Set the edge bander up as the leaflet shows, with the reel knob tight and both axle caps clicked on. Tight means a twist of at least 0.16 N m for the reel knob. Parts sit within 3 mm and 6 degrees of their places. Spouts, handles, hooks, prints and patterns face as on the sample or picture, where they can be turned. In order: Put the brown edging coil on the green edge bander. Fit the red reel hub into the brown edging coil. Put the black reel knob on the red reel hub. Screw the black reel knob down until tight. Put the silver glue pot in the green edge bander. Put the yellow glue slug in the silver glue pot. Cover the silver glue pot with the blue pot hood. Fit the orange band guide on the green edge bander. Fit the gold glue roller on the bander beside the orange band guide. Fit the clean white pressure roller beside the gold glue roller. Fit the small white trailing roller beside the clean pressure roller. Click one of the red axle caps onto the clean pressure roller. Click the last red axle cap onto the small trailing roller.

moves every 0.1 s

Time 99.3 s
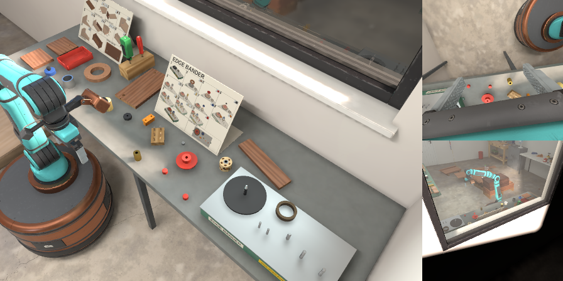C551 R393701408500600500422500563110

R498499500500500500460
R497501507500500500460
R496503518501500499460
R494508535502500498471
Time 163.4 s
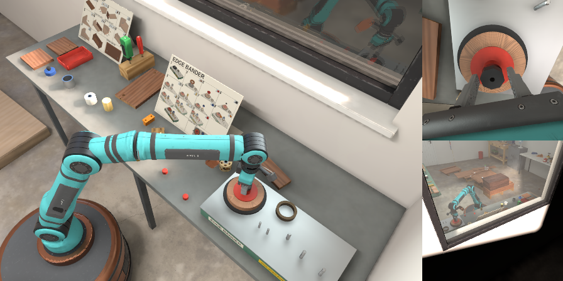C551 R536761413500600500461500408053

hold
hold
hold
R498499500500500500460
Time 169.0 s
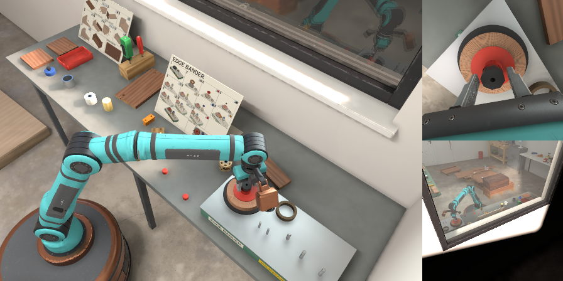C551 R536761413500600500590500544053

R498498500500426500500
R498498499501427499500
R498498499501427499500
R499498499501426499500
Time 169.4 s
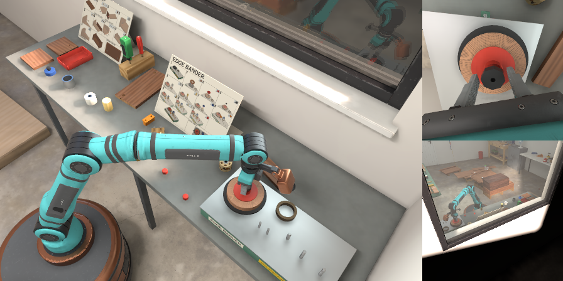C551 R536761413500600500531500595053

R499499500500426500500
R499498500500426500500
R499498500500426500500
R499498500501426500500
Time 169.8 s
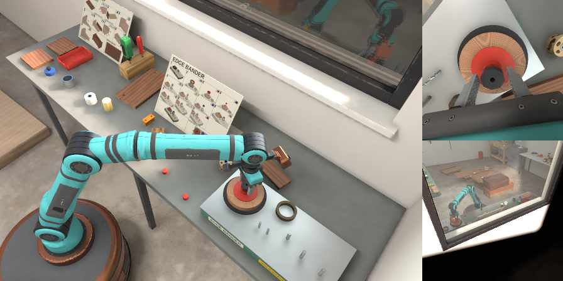C551 R536761413500600499463500593053

R498498500501426500500
R498499500501426500500
R498499500500426500500
R499498500500426500500
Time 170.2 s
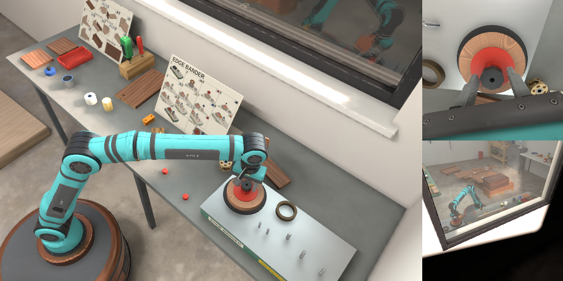C551 R536761413500600500404500528053

R499498500500427500500
R499498499500427500500
R499498499500426500500
R499498499500426500500
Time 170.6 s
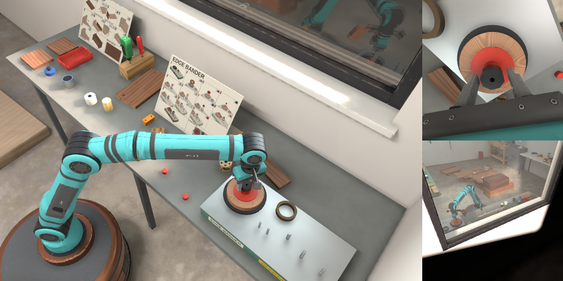C551 R536761413501600500408500460053

R499498500500428501500
R498499500500442501500
R498499500500458501500
R498499500500476500500
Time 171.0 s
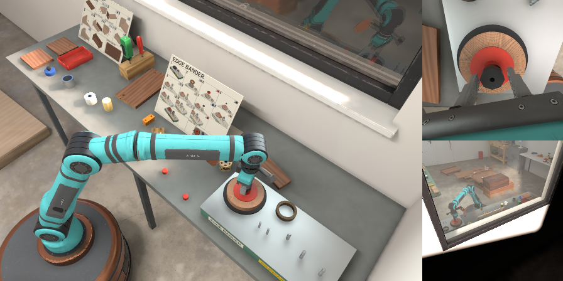C551 R536761413500600500457500410053

hold
R499498500
R499498500500499500460
R499498500500500500460
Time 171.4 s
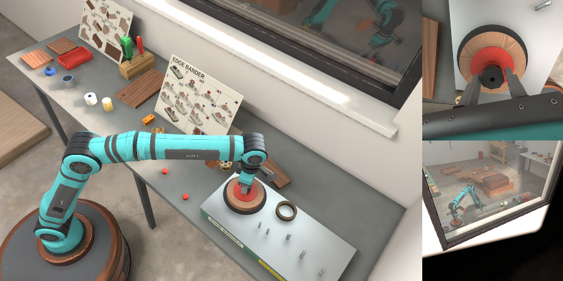C551 R536761413500600500463500407039

R499498500500500500460
R498498500500501500490
R498498500500500500490
R498498500500500500490
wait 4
R498498499500515500500
R498498500500530500500
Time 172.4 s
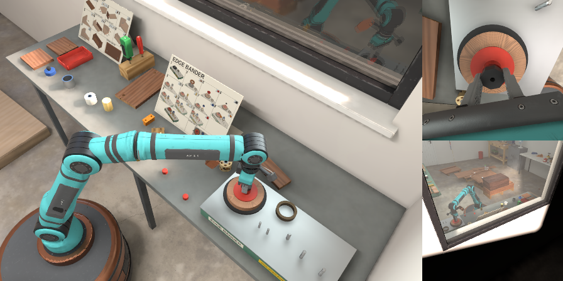C551 R536761413500600500461500408038

R498499500500549500500
R498499500500562500500
R498499500500570500500
R498499499500573500500
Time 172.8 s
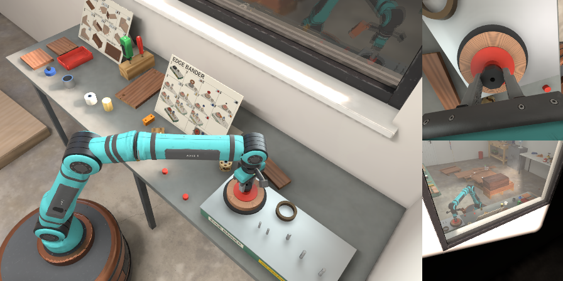C551 R536761413500600500423500437038

R498499499500574500500
R498499499500574500500
R498499499500575500500
R498499499500575500500
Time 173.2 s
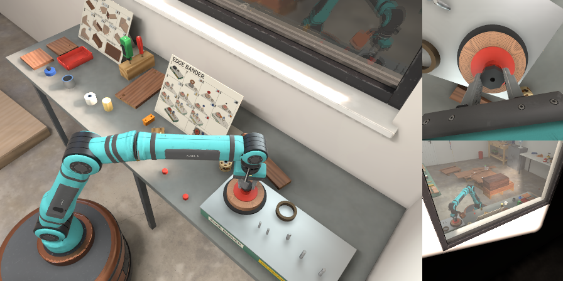C551 R536761413500600500402500520038

R498499500500575500500
R498499500500574500500
R498499500500574500500
R498499500500574500500
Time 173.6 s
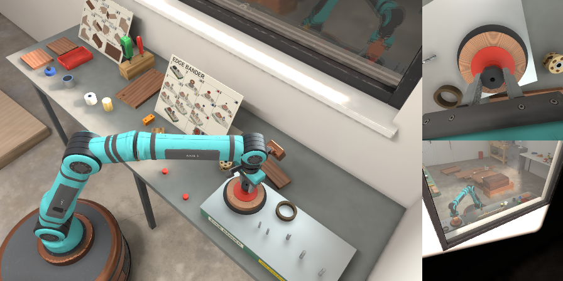C551 R536761413500600500446500584038

R498499499500575500500
R498499499500575500500
R498499500500575500500
R498499500500575500500
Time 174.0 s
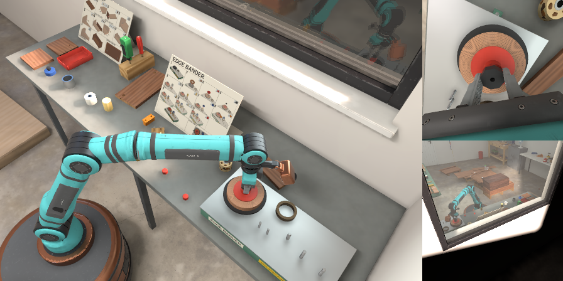C551 R536761413500600500523500597038

R498499500500575500500
R498499500500575500500
R498499500500574500500
R498499500500574500500
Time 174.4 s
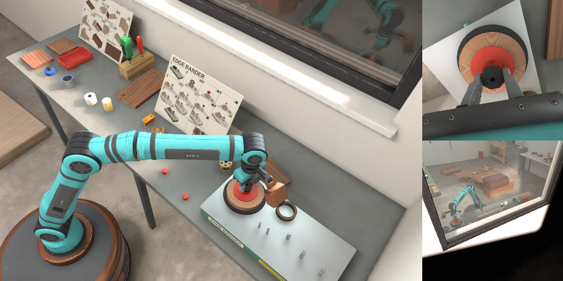C551 R536761413500600500586500551038

R498499500500574500500
R498499500500574500500
R498499500500574500500
R498499500500574500500
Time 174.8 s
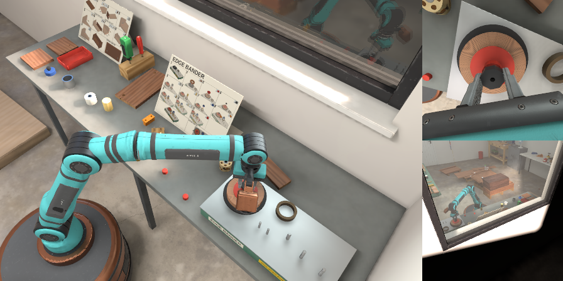C551 R536761413500600500597500474038

R498499500500574500500
R498499500500571500500
R498499500500558500500
R498499500500542500515
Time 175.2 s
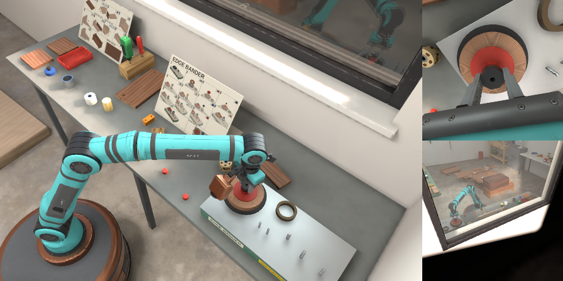C551 R536761413500600500559500419038

R498499500500524500500
R499498500500512500500
hold
R499498499500499500500
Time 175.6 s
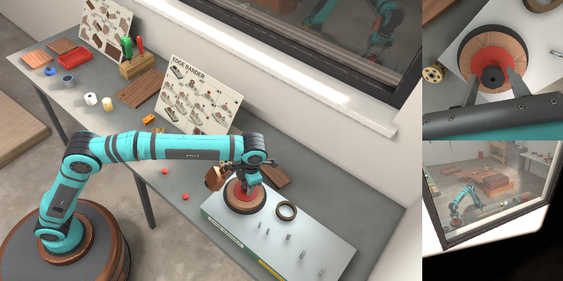C551 R536761413500600500533500405053

R499499499500486500500
R498499500500470500500
R499498500500452500500
R499498500500439500500
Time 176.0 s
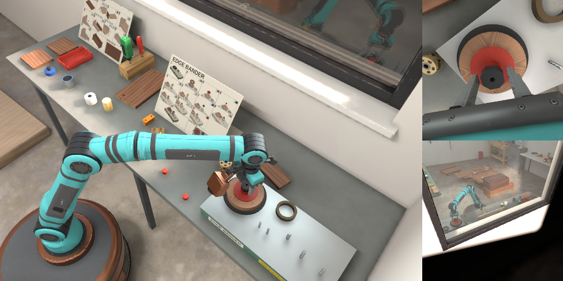C551 R536762413500600500554500416053

R499498500500431499500
R498499500500428499500
R498498500500427500500
R498498500500426500500
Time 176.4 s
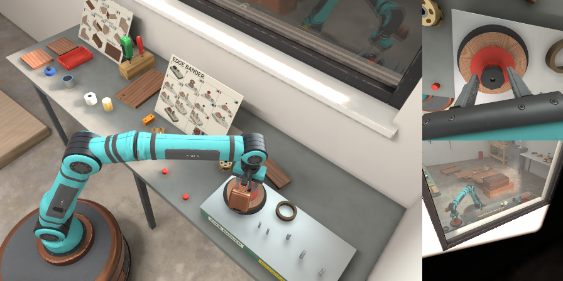C551 R536762413500600500597500476053

R499498500500426500500
R499499500500426500500
R498498500501427499500
R498498500501427499500
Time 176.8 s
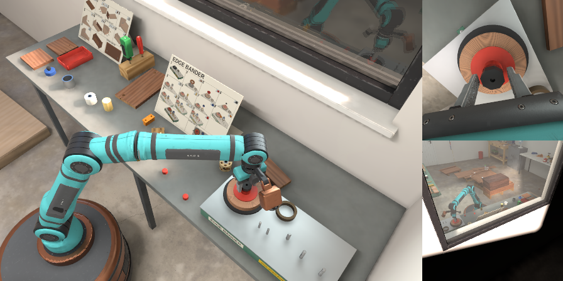C551 R536762413499600500590501544053

R498498499501427499500
R499498499500426500500
R499498499500426500500
R499498500500426500500
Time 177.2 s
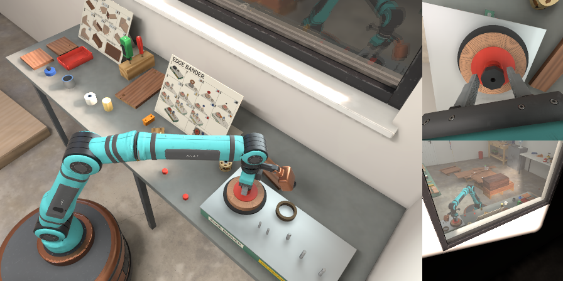C551 R536761413500600500522500598053

R499499500501426500500
R498499500501426500500
R499499500501427500500
R498498500501427500500
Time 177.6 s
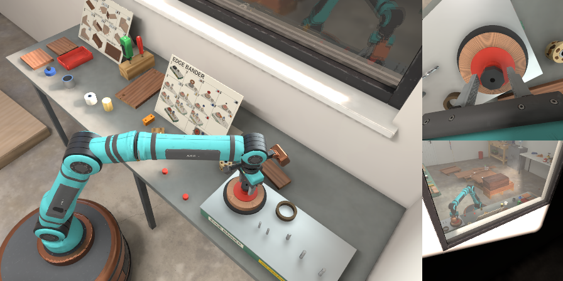C551 R536762413500600500454500589053

R499498500500427499500
R499498500500426500500
R499498499500426500500
R499498499500426500500
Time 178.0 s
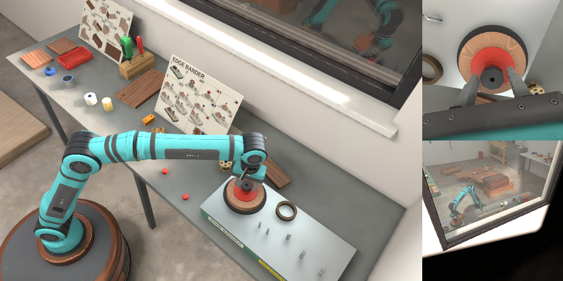C551 R536762413500600499402500520053

R498498499501426500500
R498498500501427500500
R498498500500427501500
R499498500500429500500
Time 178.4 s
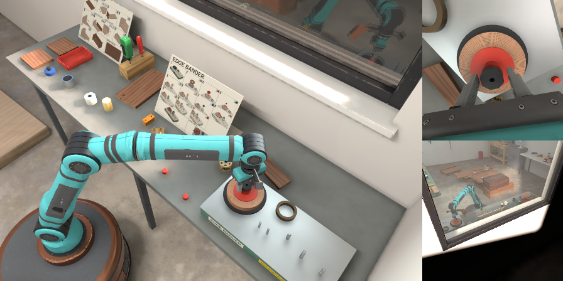C551 R536761413500600500417501444053

R499499500499442500500
R499499500500458500500
R498498500500476500500
R499498500
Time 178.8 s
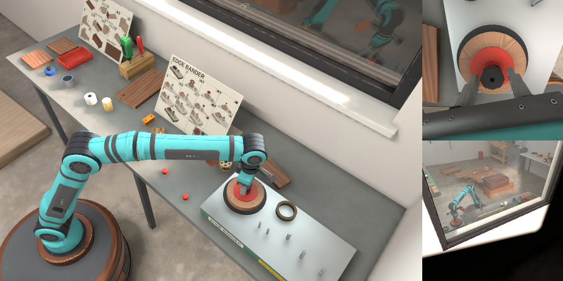C551 R536762413500600500458500409053

hold
R499498500500499500460
R498499500500500500460
R498499500499500500460
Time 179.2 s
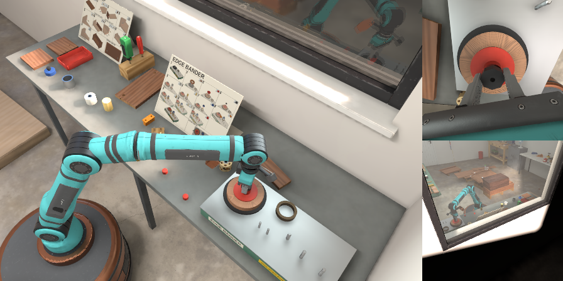C551 R536761413500600500461500408039

hold
hold
hold
R498499500500515500500
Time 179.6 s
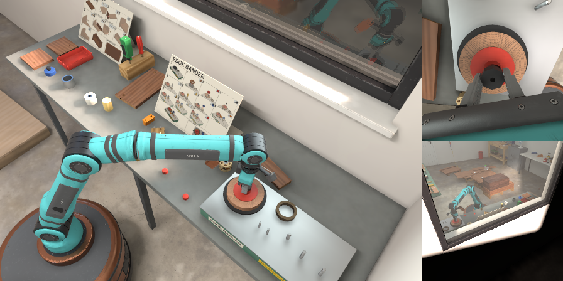C551 R536761413500600500461500408039

R498499500500530500500
R498499500500549500500
R498499500500561500500
R498499500500569500500
